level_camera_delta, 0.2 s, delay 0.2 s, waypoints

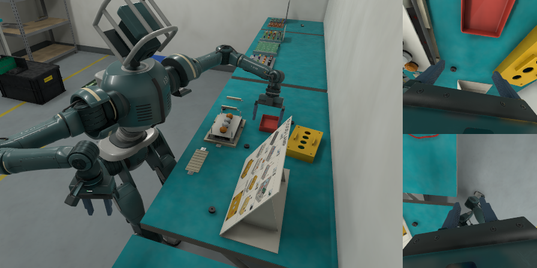R -288 673 563, 1 100 0, -100 1 1, 44. L 323 725 1160, -14 94 -32, 91 0 -40, 110. Base. Camera 826, 1 57 82, 100 -2 0

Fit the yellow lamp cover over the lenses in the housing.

R500500500500501500500 L603507458518506490500 B500500500
